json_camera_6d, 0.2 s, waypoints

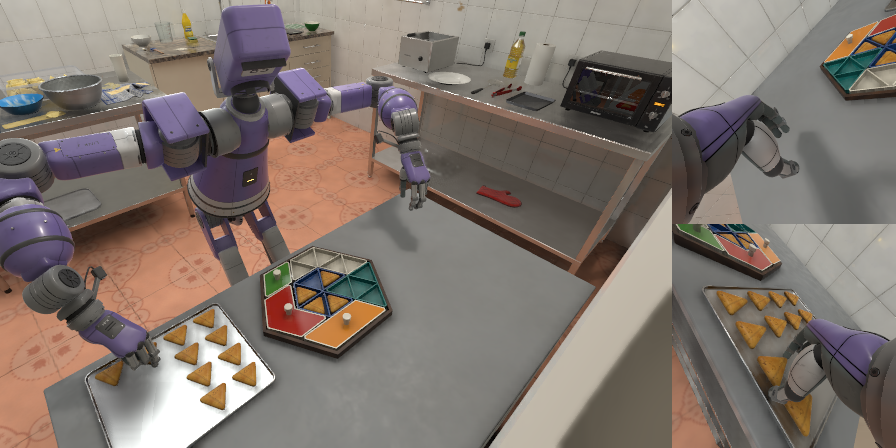R -416 285 763, -2 78 62, 95 21 -23, 33, tips 15 13 124, 15 79 125, 6 44 74, -10 40 66. L 215 -73 1059, -2 79 62, -35 -58 73, 50, tips 15 -15 125, 24 -79 126, 7 -79 125, -10 -40 66. Base. Camera 1602, 2 -79 -62
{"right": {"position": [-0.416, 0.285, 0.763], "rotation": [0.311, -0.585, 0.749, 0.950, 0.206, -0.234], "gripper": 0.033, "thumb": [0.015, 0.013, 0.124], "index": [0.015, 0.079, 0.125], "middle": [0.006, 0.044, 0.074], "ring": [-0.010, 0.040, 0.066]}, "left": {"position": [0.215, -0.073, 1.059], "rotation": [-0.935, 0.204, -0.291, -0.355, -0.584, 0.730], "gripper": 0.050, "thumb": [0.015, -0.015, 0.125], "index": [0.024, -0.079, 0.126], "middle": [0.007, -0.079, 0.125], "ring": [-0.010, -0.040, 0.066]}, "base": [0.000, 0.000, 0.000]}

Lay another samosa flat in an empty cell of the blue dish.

{"right": {"position": [-0.416, 0.285, 0.763], "rotation": [0.311, -0.585, 0.749, 0.950, 0.207, -0.234], "gripper": 0.017, "thumb": [0.015, 0.019, 0.124], "index": [0.015, 0.073, 0.125], "middle": [0.006, 0.044, 0.071], "ring": [-0.010, 0.040, 0.063]}, "left": {"position": [0.215, -0.073, 1.059], "rotation": [-0.935, 0.204, -0.291, -0.355, -0.584, 0.730], "gripper": 0.049, "thumb": [0.015, -0.014, 0.125], "index": [0.024, -0.079, 0.126], "middle": [0.006, -0.079, 0.125], "ring": [-0.010, -0.040, 0.066]}, "base": [0.000, 0.000, 0.000]}
